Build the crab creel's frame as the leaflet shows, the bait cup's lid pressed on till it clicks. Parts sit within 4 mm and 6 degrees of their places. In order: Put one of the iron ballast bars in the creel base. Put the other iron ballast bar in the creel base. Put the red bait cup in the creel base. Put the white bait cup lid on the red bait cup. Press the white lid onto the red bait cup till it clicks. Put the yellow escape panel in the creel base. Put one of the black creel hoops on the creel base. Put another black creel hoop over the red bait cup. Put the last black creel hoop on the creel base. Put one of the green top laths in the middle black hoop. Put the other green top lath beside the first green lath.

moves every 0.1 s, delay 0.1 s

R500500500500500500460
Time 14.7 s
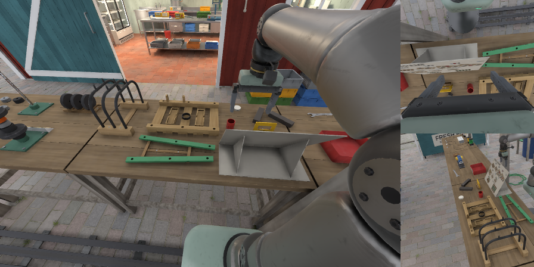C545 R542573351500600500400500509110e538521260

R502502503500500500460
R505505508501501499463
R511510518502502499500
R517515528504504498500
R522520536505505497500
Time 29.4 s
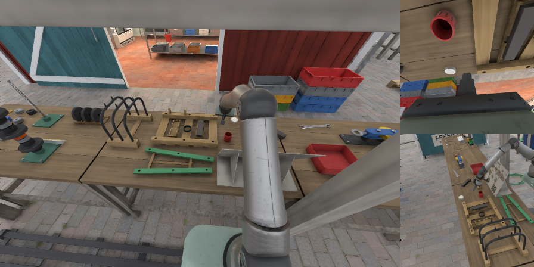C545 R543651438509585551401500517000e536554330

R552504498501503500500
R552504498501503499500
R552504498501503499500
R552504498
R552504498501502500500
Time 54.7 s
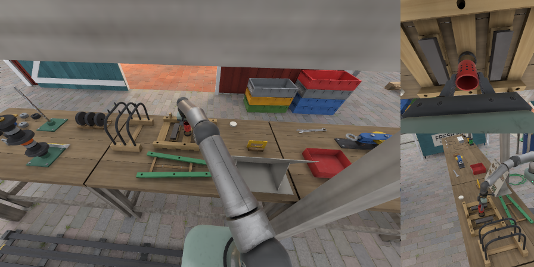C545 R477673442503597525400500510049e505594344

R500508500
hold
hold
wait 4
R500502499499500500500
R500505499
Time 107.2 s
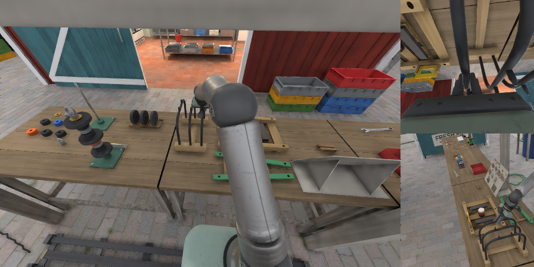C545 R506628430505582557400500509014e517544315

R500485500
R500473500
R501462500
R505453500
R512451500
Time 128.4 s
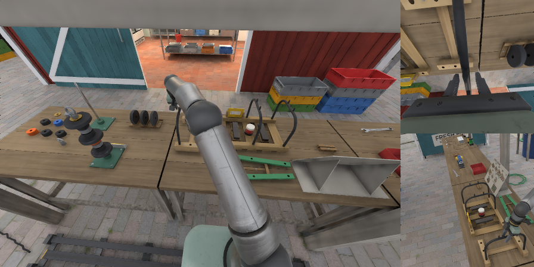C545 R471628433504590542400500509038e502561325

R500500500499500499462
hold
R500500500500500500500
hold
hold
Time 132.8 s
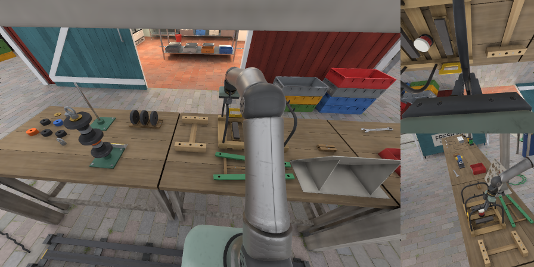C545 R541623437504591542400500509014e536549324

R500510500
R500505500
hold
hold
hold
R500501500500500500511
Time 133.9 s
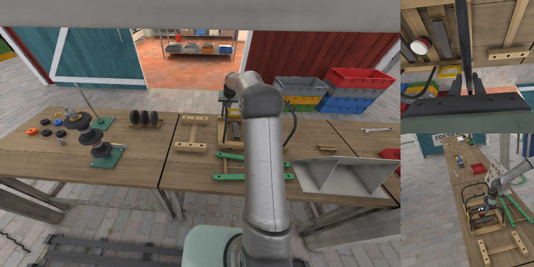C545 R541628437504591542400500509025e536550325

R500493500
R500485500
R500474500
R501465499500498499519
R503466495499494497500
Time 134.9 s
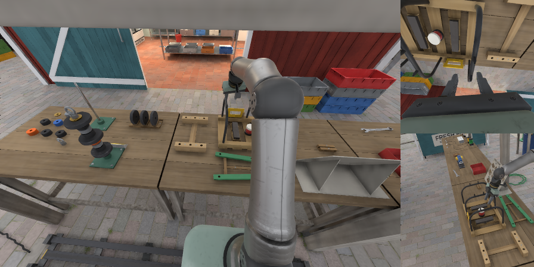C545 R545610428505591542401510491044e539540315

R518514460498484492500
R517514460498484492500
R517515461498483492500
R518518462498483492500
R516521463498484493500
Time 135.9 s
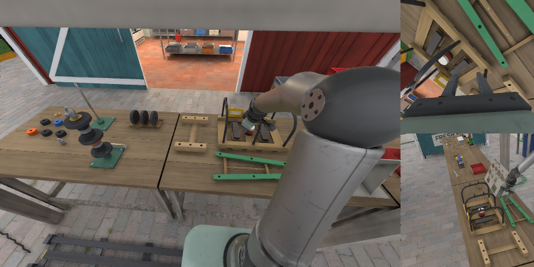C545 R563631387506592540433533434044e547527290

R509540481498483493500
R507541484498483492500
R505543488498484492500
R503544491498484493500
R502542495498485494500
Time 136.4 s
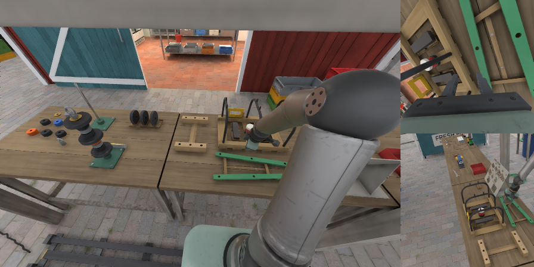C545 R568653377507592538463538415044e553531297

R502536497499487495500
R500527498499493497500
R500517500
R500508501500500499500
hold
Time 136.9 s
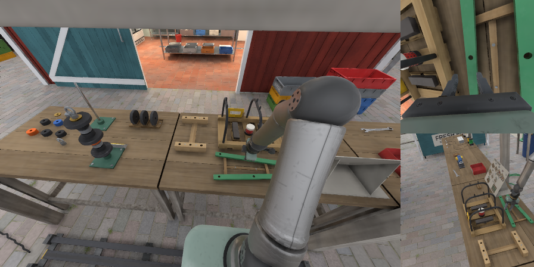C545 R568671375507593537482538409044e556538309

hold
R500500500
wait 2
R500504500
R499509500
R499516500
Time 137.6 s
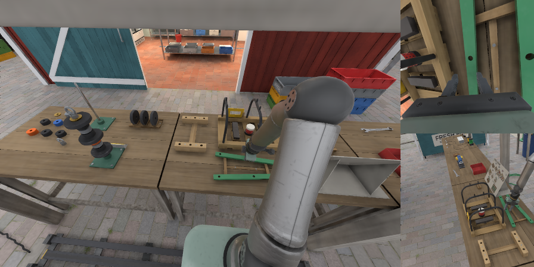C545 R568672375507592537482538409044e555539310

R499519500499500501500
R499517500
R500511500500500500500
R500505500
hold
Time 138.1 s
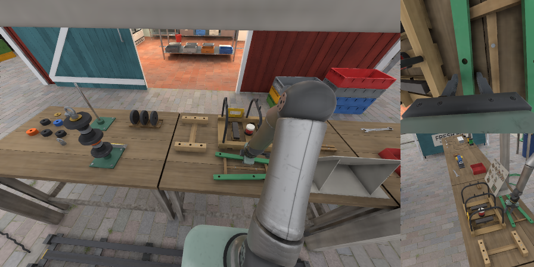C545 R568680375507593537482537409044e555544317

hold
R500500500500500500460
R500500500500500500460
R500500500500500500470
hold
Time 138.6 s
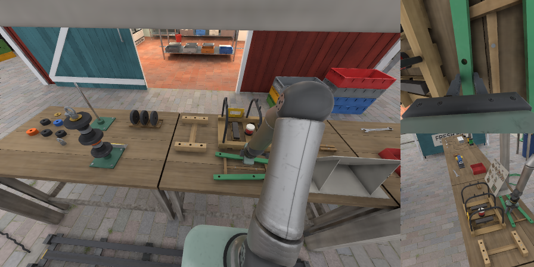C545 R568681375507593537482537409029e555544317

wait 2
R500494500
R500486500
R500474500500499500500
R500463502
R501455504500499500500
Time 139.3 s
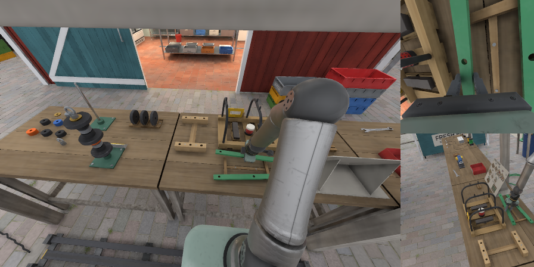C545 R568673375507593537482537409029e556540312

R501452507500499500500
R502451511500499500500
R502451515500498500500e497487475
R503452518e495491481
R503454522500499500500
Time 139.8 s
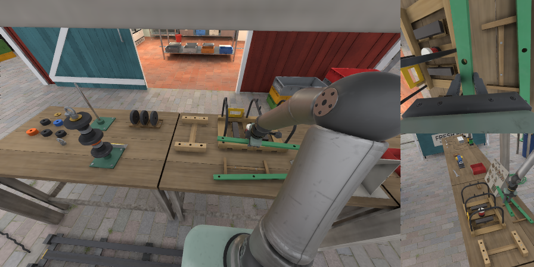C545 R569646381506593537485537408029e556530295

R504457526500499500500
R504459530501498500500
R506462534
R506466537500499500500
R506470540500499500500
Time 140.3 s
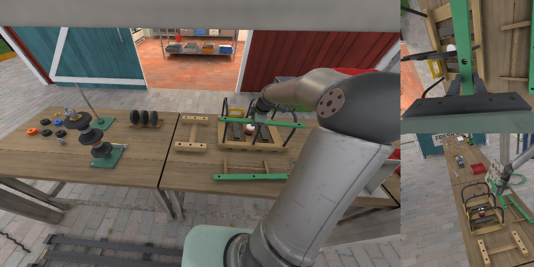C545 R572623397505593537487537408029e557530293

R506473542
R507476544501499499500
R507479546501498499500
R508482547
R508485548501499500500
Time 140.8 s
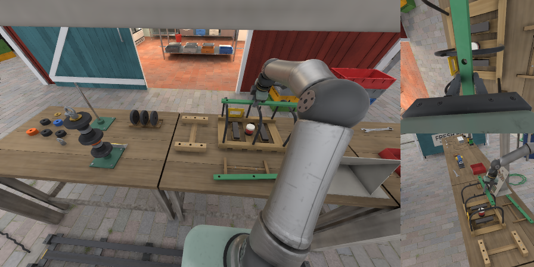C545 R575609421504593537489537408029e561539309

R508489545501499500500
R507494539501499500500
R505506527501499500500
R503518516
R502518507
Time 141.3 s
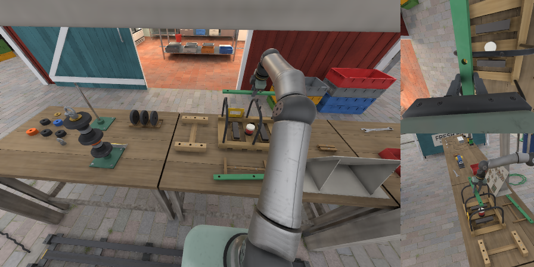C545 R579608441503593537491537408029e563559329

R500513502
R500507500
hold
hold
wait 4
R500503499
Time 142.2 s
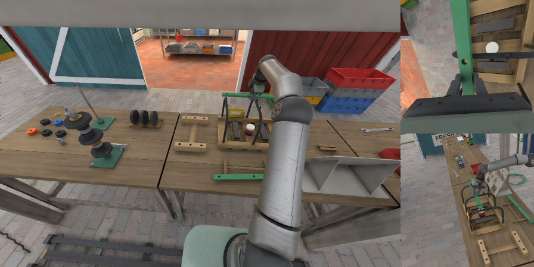C545 R579613442503593538491538408029e564561331

R500505499
R500507499
R500507500
R500508500
R500509500
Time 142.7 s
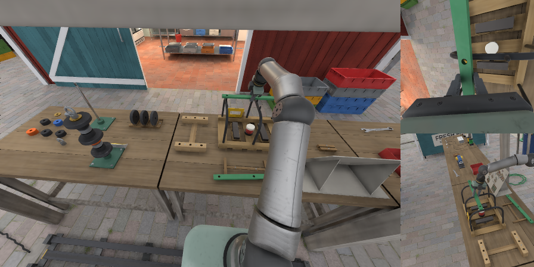C545 R579616442503593538491538408029e564561330

R500509500
R500510500
R500509500
R500505500
R500502500
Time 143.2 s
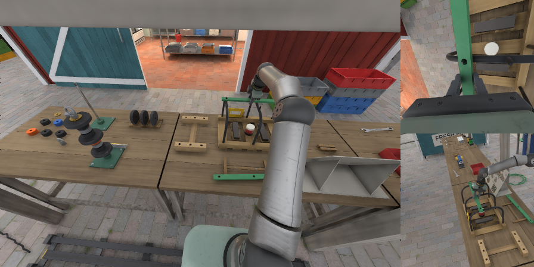C545 R579622442503593538491538408029e564561330

hold
hold
R500501500500500500513
hold
hold
hold
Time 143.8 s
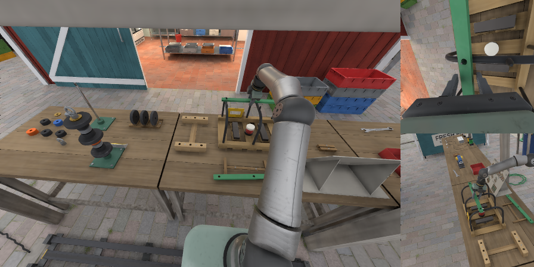C545 R579622442503593538491538408042e564561330

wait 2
R500494500
R500486500
R499476498500499500500
R499471493499499500500
R500477482498500500500
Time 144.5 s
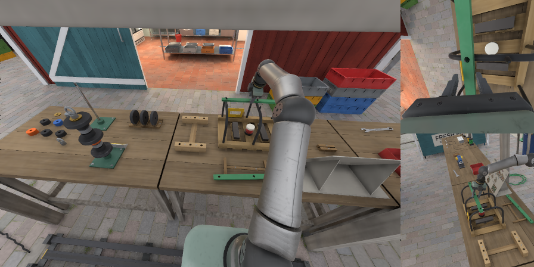C545 R579616442503593538492538408042e564560330

R501490471498500500500
R501503461498499500500
R501513454497499500500
R501518451497499500500
R500519451497499500500
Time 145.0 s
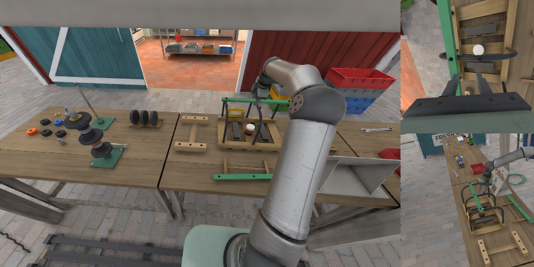C545 R579613424503594534493534406042e564545316

R500519450496499500500
R500519450496498500500
R501518451497498500500
R501518451497499500500
R500518451496499500500
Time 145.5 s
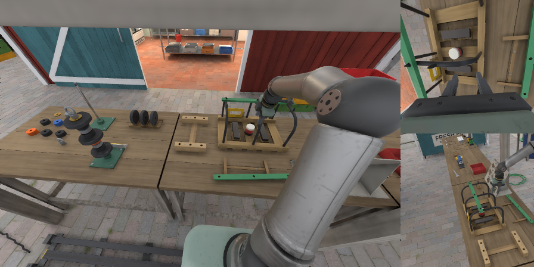C545 R579623397502596529495530405042e562533297

R500518451496499501500
R500519451497499501500
R501519451497499500500
R501521452496499500500
R500525454496499500500
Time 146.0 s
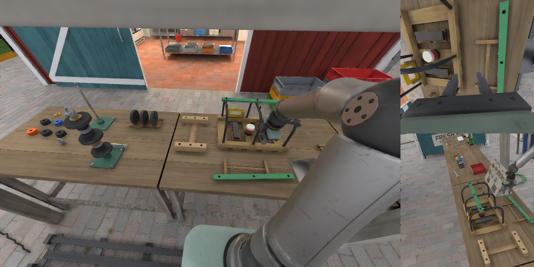C545 R579634370501597524497524403042e558526283

R500531459497499500500
R500536464497499500500
R501542472496499500500
R500546480497499500500
R500545488497499500500
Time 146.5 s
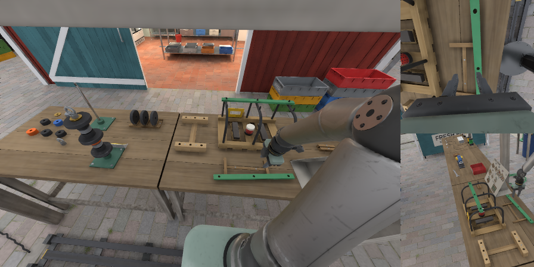C545 R579652348501598518499518402042e559526282

R500540493498499500500
R500529498499499500500
R500518499
R500508500
hold
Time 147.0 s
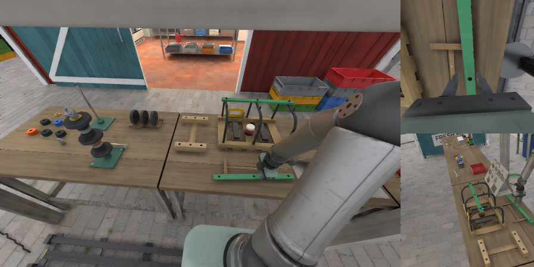C545 R579671345500599515500515401042e568533294

hold
hold
hold
R505501500
R510504500500501501500
R510512500
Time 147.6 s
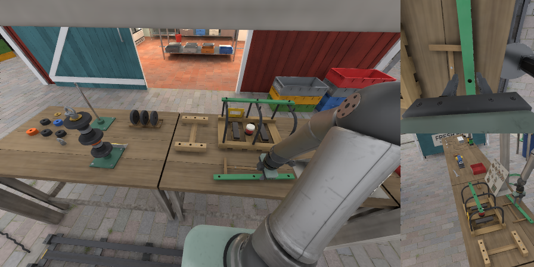C545 R580672344500599515500515401042e569534295

R507519499
R503519500
R501513500
R501507499
R500502500
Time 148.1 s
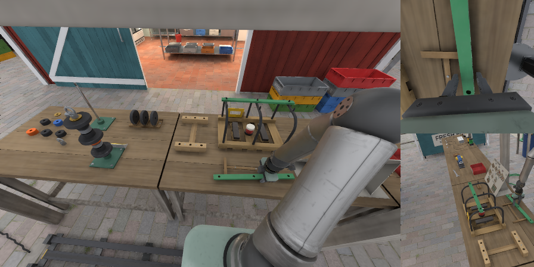C545 R583680344500599515499515401042e574539300

hold
hold
R500500500500500500460
R500500500500500500460
R500500500500500500471
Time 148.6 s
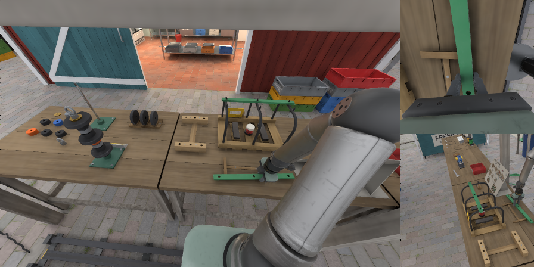C545 R583680344500599515499515401028e574539301

hold
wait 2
R500493500
R500484501
R501471504
R502460509500501500500
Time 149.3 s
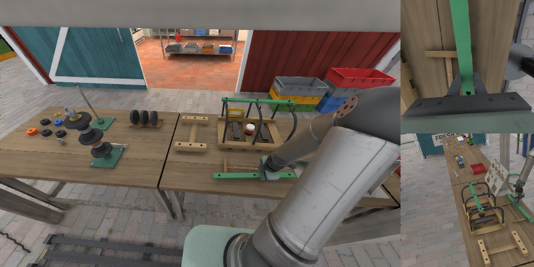C545 R583675345500599515499515401028e573537298

R503455517
R505455527500501500500
R507460536500502500500
R507464540
R507466542500501500500
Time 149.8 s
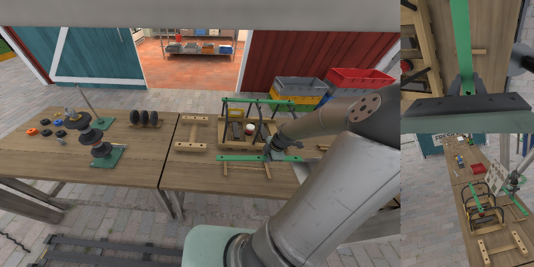C545 R586652359500599515497515401028e566530288

R507467543500501500500
R507467544500501500500
R508467543500502500500
R508467542
R508467543500501500500
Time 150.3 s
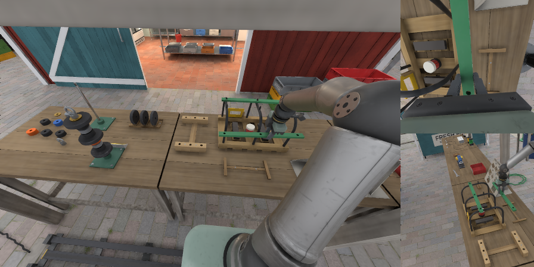C545 R590633382501599514494514401028e567534295

R508467543500501500500
R508467543500501500500
R507466543500502500500
R507467543
R507470540501501500500
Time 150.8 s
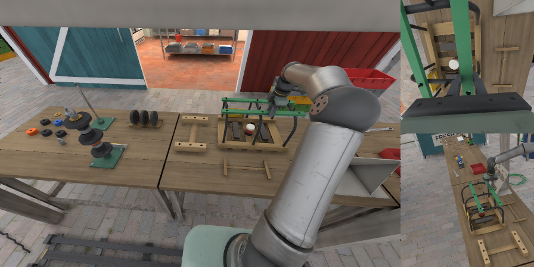C545 R594615406501599513492513401028e570543310

R507476534501501500500
R505493524
R503510515
R502516507
R501514502
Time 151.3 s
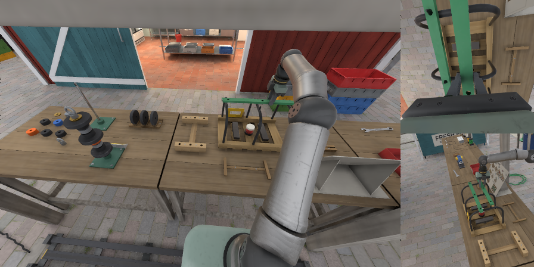C545 R597611420501599513491514401028e572558325

R500508500
R500502500500501500500
hold
hold
R500500500
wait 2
R500501500
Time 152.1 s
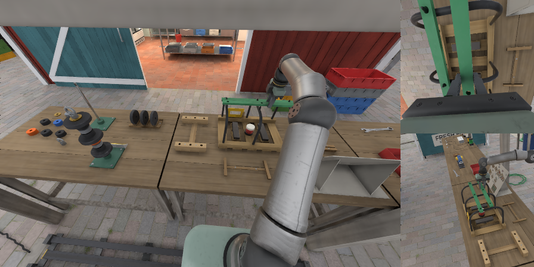C545 R597614420501599514490514401028e572558325

R500501499501499501500
R500502499
R500502500
R500504501
R500506500
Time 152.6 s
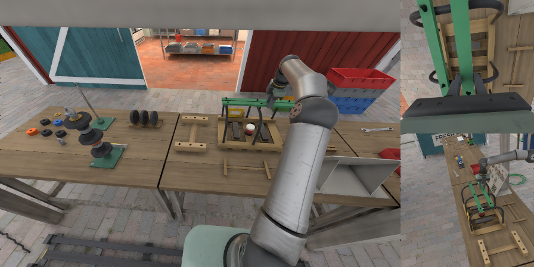C545 R597615420500599515491514401028e573558324

R500508499
R500508500
R500509500
R500510500
R500509500
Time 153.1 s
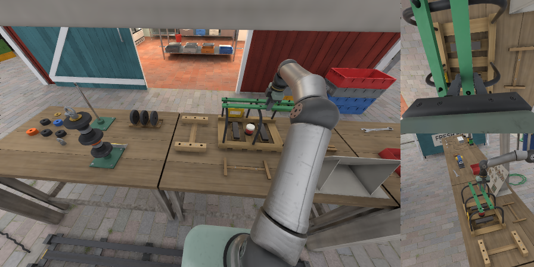C545 R597620420500599514491514401028e573558324

R500506500
hold
hold
R500501500500500500514
hold
hold
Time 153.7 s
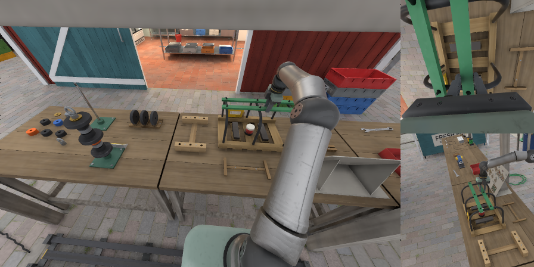C545 R597622420500599515491515401029e573558324

hold
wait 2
R500494500
R500486500500500500540
R499473498500500500540
R498463495500500500540
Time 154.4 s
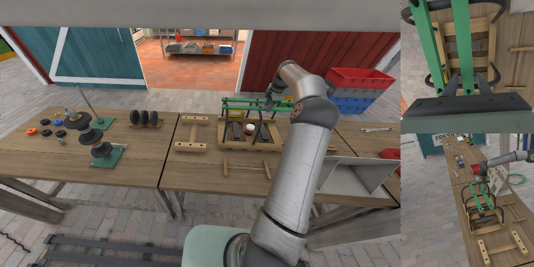C545 R597619420500599515491515401050e573558324

R496457487500500500530
R493457479
R490464472
R489474470
R491485476
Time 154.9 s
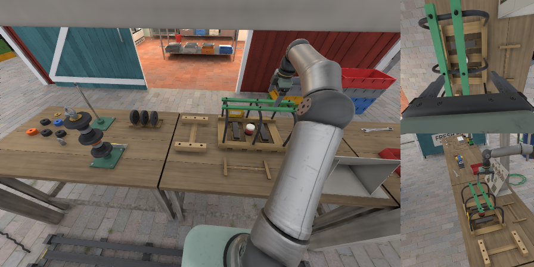C545 R594598411501599515491515402110e569548316

R495493484
R498497493
R499499498
hold
hold
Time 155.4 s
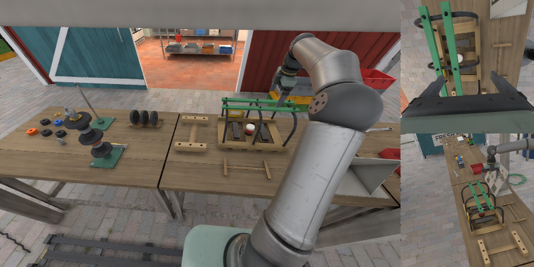C545 R591593403500599515491515401110e567541308

hold
hold
hold
hold
hold
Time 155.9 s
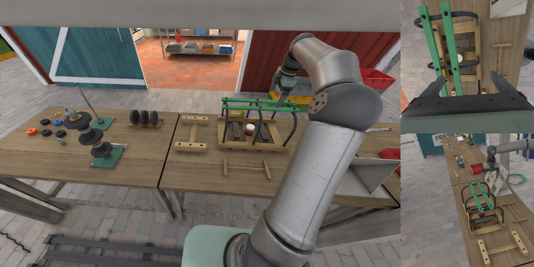C545 R591593403500599514491514401110e567541308

hold
hold
hold
hold
hold
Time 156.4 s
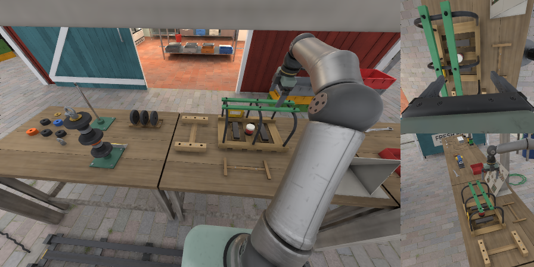C545 R591593403500599514491514401110e567541308

done
